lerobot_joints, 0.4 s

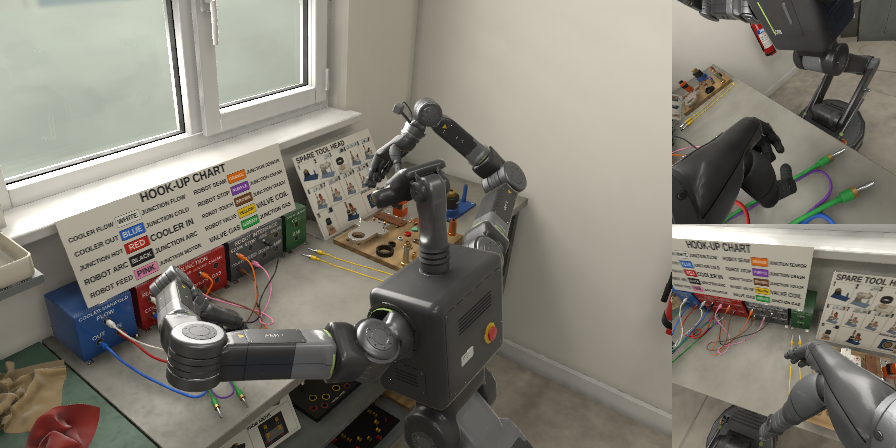R joints 143 72 -88 101 -58 95 -121, 395 -280 333, -27 55 -79, 94 -3 -34, 96, tips 15 -12 123, 21 106 124, 4 106 125, -13 107 122, -28 104 102. L joints 128 60 -123 96 -39 87 98, 400 289 77, -21 9 -97, 38 92 0, 8, tips 17 -30 106, 18 -64 108, 7 -43 75, -10 -40 66, -21 -39 60. Torso joints 170. Base. Camera -432 937 974, 56 -68 -47, -77 -64 2
{"right_j1.pos": 143.2, "right_j2.pos": 71.7, "right_j3.pos": -88.0, "right_j4.pos": 101.1, "right_j5.pos": -58.1, "right_j6.pos": 95.2, "right_j7.pos": -121.2, "right_grip.pos": 100, "right_thumb_x.pos": 15.0, "right_thumb_y.pos": -12.1, "right_thumb_z.pos": 123.1, "right_index_x.pos": 21.1, "right_index_y.pos": 105.7, "right_index_z.pos": 124.2, "right_middle_x.pos": 4.0, "right_middle_y.pos": 106.3, "right_middle_z.pos": 125.3, "right_ring_x.pos": -12.5, "right_ring_y.pos": 106.7, "right_ring_z.pos": 121.6, "right_little_x.pos": -28.1, "right_little_y.pos": 104.4, "right_little_z.pos": 102.2, "left_j1.pos": 128.0, "left_j2.pos": 60.0, "left_j3.pos": -123.2, "left_j4.pos": 95.7, "left_j5.pos": -39.0, "left_j6.pos": 87.5, "left_j7.pos": 98.3, "left_grip.pos": 9, "left_thumb_x.pos": 17.3, "left_thumb_y.pos": -30.4, "left_thumb_z.pos": 106.2, "left_index_x.pos": 17.6, "left_index_y.pos": -63.6, "left_index_z.pos": 107.9, "left_middle_x.pos": 6.5, "left_middle_y.pos": -43.5, "left_middle_z.pos": 74.5, "left_ring_x.pos": -9.6, "left_ring_y.pos": -39.9, "left_ring_z.pos": 65.9, "left_little_x.pos": -21.5, "left_little_y.pos": -38.8, "left_little_z.pos": 59.7, "t1.pos": 169.8, "forward.pos": 0.0, "left.pos": 0.0, "turn_left.pos": 0.0}

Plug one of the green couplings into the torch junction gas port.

{"right_j1.pos": 143.4, "right_j2.pos": 71.6, "right_j3.pos": -87.9, "right_j4.pos": 100.9, "right_j5.pos": -58.0, "right_j6.pos": 95.5, "right_j7.pos": -121.1, "right_grip.pos": 100, "right_thumb_x.pos": 14.9, "right_thumb_y.pos": -12.0, "right_thumb_z.pos": 123.1, "right_index_x.pos": 21.1, "right_index_y.pos": 105.6, "right_index_z.pos": 124.3, "right_middle_x.pos": 3.9, "right_middle_y.pos": 106.3, "right_middle_z.pos": 125.3, "right_ring_x.pos": -12.6, "right_ring_y.pos": 106.7, "right_ring_z.pos": 121.6, "right_little_x.pos": -28.2, "right_little_y.pos": 104.3, "right_little_z.pos": 102.2, "left_j1.pos": 127.0, "left_j2.pos": 63.4, "left_j3.pos": -121.1, "left_j4.pos": 97.8, "left_j5.pos": -40.7, "left_j6.pos": 86.1, "left_j7.pos": 102.2, "left_grip.pos": 9, "left_thumb_x.pos": 17.3, "left_thumb_y.pos": -29.8, "left_thumb_z.pos": 106.2, "left_index_x.pos": 17.4, "left_index_y.pos": -63.3, "left_index_z.pos": 107.9, "left_middle_x.pos": 6.5, "left_middle_y.pos": -43.5, "left_middle_z.pos": 74.0, "left_ring_x.pos": -9.6, "left_ring_y.pos": -39.8, "left_ring_z.pos": 65.9, "left_little_x.pos": -21.1, "left_little_y.pos": -38.9, "left_little_z.pos": 59.1, "t1.pos": 168.0, "forward.pos": 0.0, "left.pos": 0.0, "turn_left.pos": 0.0}
